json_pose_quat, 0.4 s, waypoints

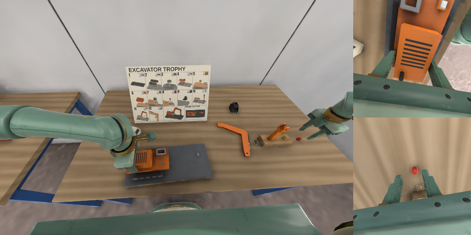R 408 -661 56, 0 0 -100, -100 -3 0, 42. L 306 146 99, 1 1 -100, -100 -5 -1, 68. Base. Camera 140 -4 555, 63 -3 -78, -5 -100 0
{"right": {"position": [0.408, -0.661, 0.056], "rotation": [0.001, -0.717, 0.697, 0.002], "gripper": 0.042}, "left": {"position": [0.306, 0.146, 0.099], "rotation": [0.005, -0.725, 0.689, 0.000], "gripper": 0.068}, "base": [0.000, 0.000, 0.000]}

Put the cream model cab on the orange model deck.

{"left": {"position": [0.313, 0.147, 0.160], "rotation": [0.005, -0.783, 0.622, 0.000]}}
